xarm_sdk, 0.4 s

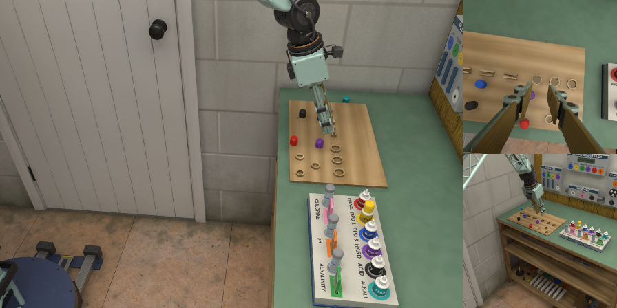R 1043 348 118, 34 0 -94, 1 -100 1, 35. Camera 887 -667 821, -9 76 -64, 99 11 0
arm.set_servo_cartesian([1043.3, 347.6, 117.5, 179.6, -20.0, 0.5])
arm.set_gripper_position(168)

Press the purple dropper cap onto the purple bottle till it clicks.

arm.set_servo_cartesian([1037.2, 367.8, 82.4, 180.0, -20.1, 0.5])
